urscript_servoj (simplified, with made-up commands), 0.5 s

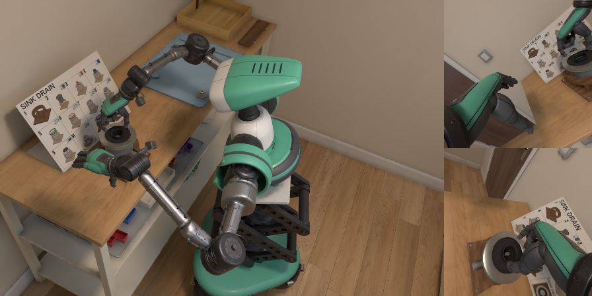R joints 125 23 -90 92 85 -69 44, 567 52 188, -2 1 -100, 87 49 -2, 39, tips 15 10 124, 14 84 126, 6 43 73, -10 41 64, -22 40 57. L joints 115 91 -68 116 99 -61 6, 517 328 270, 32 -13 -94, -87 35 -34, 96, tips 15 12 123, 21 -106 124, 4 -106 125, -13 -107 122, -28 -104 102. Torso joints 138. Base. Camera 118 1066 1235, 4 -69 -72, -98 -15 10
right: servoj([2.1866, 0.4038, -1.5706, 1.6070, 1.4796, -1.2126, 0.7719])
right: rq_move(152)
right: set_thumb([0.015, 0.010, 0.124])
right: set_index([0.014, 0.084, 0.126])
right: set_middle([0.006, 0.043, 0.073])
right: set_ring([-0.010, 0.041, 0.064])
right: set_little([-0.022, 0.040, 0.057])
left: servoj([2.0123, 1.5959, -1.1893, 2.0233, 1.7304, -1.0707, 0.1063])
left: rq_move(0)
left: set_thumb([0.015, 0.012, 0.123])
left: set_index([0.021, -0.106, 0.124])
left: set_middle([0.004, -0.106, 0.125])
left: set_ring([-0.013, -0.107, 0.122])
left: set_little([-0.028, -0.104, 0.102])
set_torso([0.138])
set_base([0.000, 0.000, 0.0000])

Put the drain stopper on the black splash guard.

right: servoj([2.2165, 0.5912, -1.5826, 1.7989, 1.5067, -1.2082, 0.7672])
right: rq_move(187)
right: set_thumb([0.016, 0.014, 0.124])
right: set_index([0.014, 0.078, 0.126])
right: set_middle([0.006, 0.043, 0.075])
right: set_ring([-0.010, 0.040, 0.067])
right: set_little([-0.021, 0.039, 0.060])
left: servoj([2.0127, 1.5956, -1.1889, 2.0240, 1.7298, -1.0712, 0.1074])
set_base([0.000, 0.000, -0.0006])
